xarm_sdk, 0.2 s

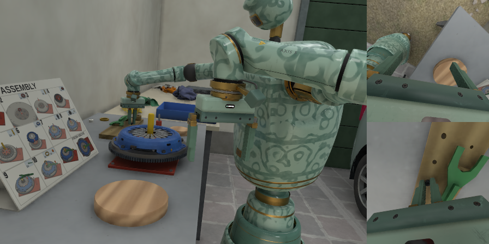R 505 -522 36, 0 1 -100, 98 21 1, 12. L 376 364 190, 0 1 -100, 100 3 1, 110. Base. Camera 589 902 386, -23 -95 -23, -97 22 9
right.set_servo_cartesian([505.0, -521.9, 35.7, 179.7, -0.8, 102.4])
right.set_gripper_position(90)
left.set_servo_cartesian([376.1, 363.8, 190.2, 179.7, -0.3, 91.8])
left.set_gripper_position(850)
base.move(0.0, 0.0, 0.0)

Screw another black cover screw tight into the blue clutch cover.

right.set_servo_cartesian([505.4, -521.9, 42.5, 179.6, -0.7, 102.4])
right.set_gripper_position(0)
base.move(0.0, 0.1, 0.0)
